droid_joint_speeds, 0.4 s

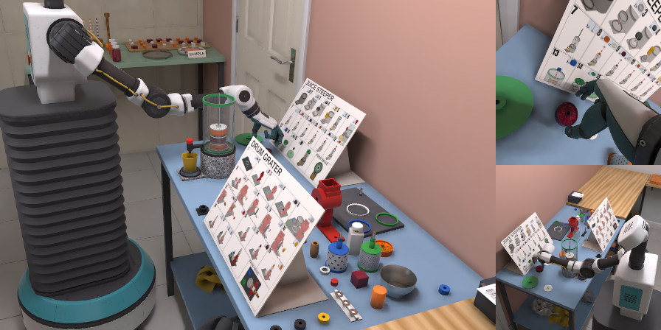R joints 47 1 50 -13 -59 23, 683 -272 54, 0 0 -100, 94 -35 0, 68, tips 15 5 124, 23 89 126, 6 88 126, -10 41 65, -21 39 60. Torso joints 331. Base. Camera -177 -1769 822, 41 79 -45, 89 -45 4

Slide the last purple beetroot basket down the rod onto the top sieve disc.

[0.00, 0.00, -0.12, -0.02, 0.11, 0.04, 0.29, 0.000, 0.000, 0.000, 0.000, 0.000, 0.000, 0.000, 0.000, 0.000, 0.000, 0.000, 0.000, 0.000, 0.000, 0.000, 0.000, 0.000, 0.000, 0.000]
